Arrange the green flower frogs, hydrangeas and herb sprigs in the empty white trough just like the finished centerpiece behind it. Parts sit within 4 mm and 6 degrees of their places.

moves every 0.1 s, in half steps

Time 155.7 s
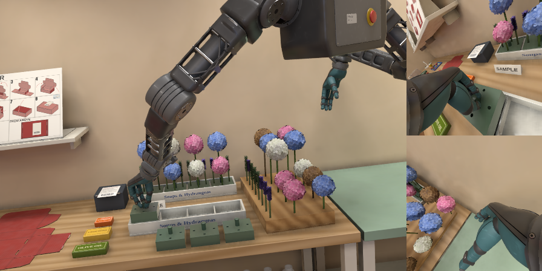C512 R625568659481584449482548586096t515488623i521606624m504606625r487607622e683540586 L433629592495600504580507441004t515467624i525448626m506448624r490457556e477529504

L499502504
L499500506
L500500508
L500500508
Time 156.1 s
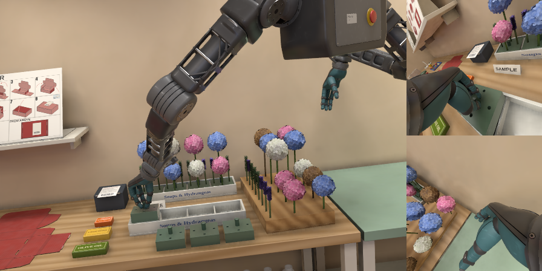C512 R625568659481584449482548586096t515488623i521606624m504606625r487607622e683540586 L433630593495600504580507441004t515467624i525448626m506448624r490457556e477530506

L499500506
L498502500
L497504495
L497506495
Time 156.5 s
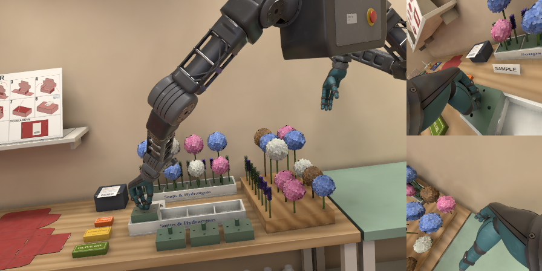C512 R625568659480584449482548586096t515488623i521606624m504606625r487607622e683540586 L433631593495600504580507440004t515467624i525448626m506448624r490457556e478530507

L495506497t503486496i496510495
L492502498
L492500498
L492500498
